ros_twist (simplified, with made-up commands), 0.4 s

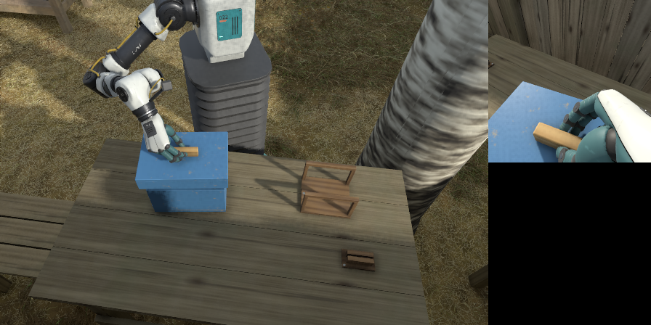R 431 -253 246, 1 53 -85, 97 -21 -12, 15, tips 15 32 124, 24 61 125, 6 61 125, -10 42 56, -22 42 51. Base. Camera 1094 -262 1037, -57 18 -80, 29 96 1

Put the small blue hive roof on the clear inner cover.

twist: {linear: {x: -0.007, y: -0.001, z: -0.014}, angular: {x: 0.01, y: 0.00, z: 0.01}}
gripper: {position: 0.000}
thumb: {thumb_x: 0.000, thumb_y: 0.000, thumb_z: 0.000}
index: {index_x: 0.000, index_y: 0.000, index_z: 0.000}
middle: {middle_x: 0.000, middle_y: 0.000, middle_z: 0.000}
ring: {ring_x: 0.000, ring_y: 0.000, ring_z: 0.000}
little: {little_x: 0.000, little_y: 0.000, little_z: 0.000}
cmd_vel: {linear: {x: 0.000, y: 0.000}, angular: {z: 0.000}}
